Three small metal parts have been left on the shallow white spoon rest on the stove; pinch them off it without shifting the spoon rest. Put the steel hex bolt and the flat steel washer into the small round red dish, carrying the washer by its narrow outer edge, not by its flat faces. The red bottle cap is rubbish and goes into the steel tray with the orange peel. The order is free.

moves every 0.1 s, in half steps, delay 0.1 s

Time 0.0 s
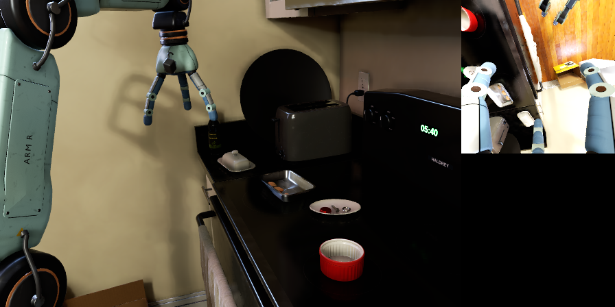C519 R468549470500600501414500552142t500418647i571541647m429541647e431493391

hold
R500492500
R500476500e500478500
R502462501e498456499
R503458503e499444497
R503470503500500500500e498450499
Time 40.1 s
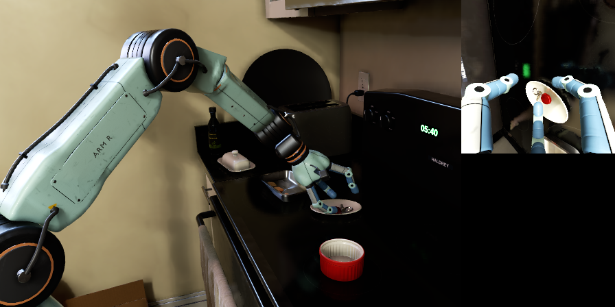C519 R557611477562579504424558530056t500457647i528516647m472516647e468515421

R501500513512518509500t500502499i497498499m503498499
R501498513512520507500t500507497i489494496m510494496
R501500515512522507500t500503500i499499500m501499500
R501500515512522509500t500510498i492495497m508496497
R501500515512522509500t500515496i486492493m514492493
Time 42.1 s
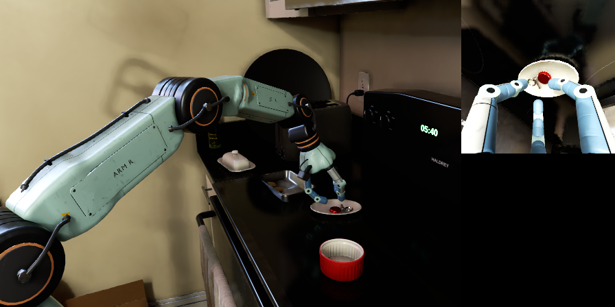C519 R558616491539592497459520589040t500472646i524514647m476514647e476537430

R501502503502502501500
hold
R500500500
hold
hold
R502506501500500504500
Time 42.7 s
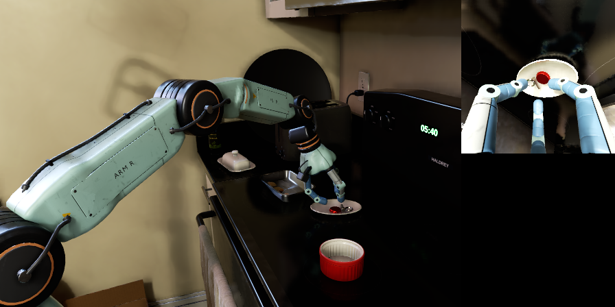C519 R558617491539592498461519590040t500472646i524514647m476514647e477538430

R504514501501500509500
R506518500501500509500
R506518500501500509500
R503514499500500506500
R502510501
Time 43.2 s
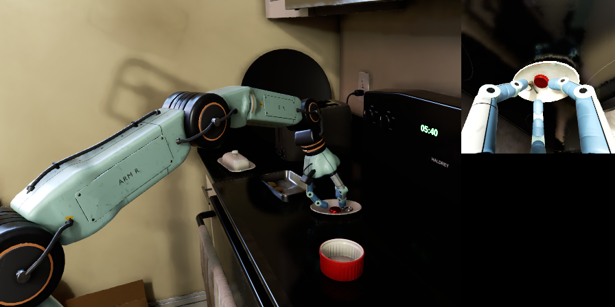C519 R559621491532595498460515590040t500472646i524514647m476514647e480545430

R500506500
hold
hold
hold
R500502500
hold
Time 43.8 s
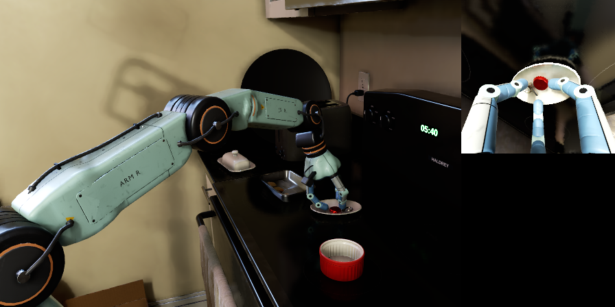C519 R559621491532595498460515590040t500472646i524514647m476514647e480545431

R500504500
hold
R500502500
R500502500
R500504500
hold
R500500500
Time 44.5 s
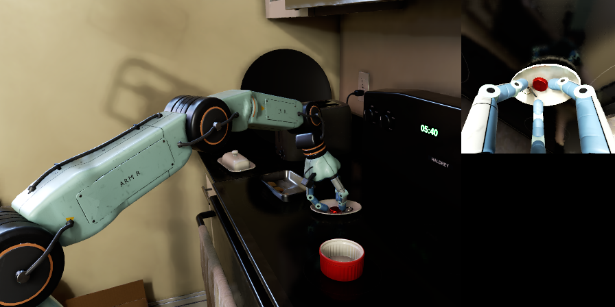C519 R559622491532595498460515590039t500472646i524514646m476514647e480546431

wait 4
Ri501501501
R502500501
hold
R502500501i501501500
R504500500
R506500500i501501500
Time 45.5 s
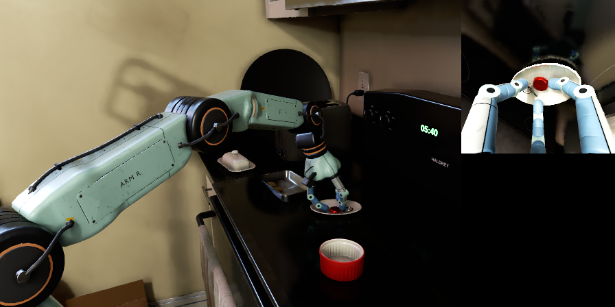C519 R559622491532595498460515590040t500472646i524514647m476514647e480546431

R504500500
R504500500i500499500
hold
R502502501
Ri499500500
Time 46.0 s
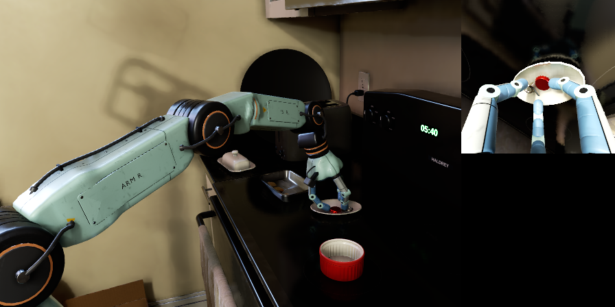C519 R560622491532595498460515590040t500472646i525514647m476514647e481548431

hold
hold
R500500500
R502498501
R502496501
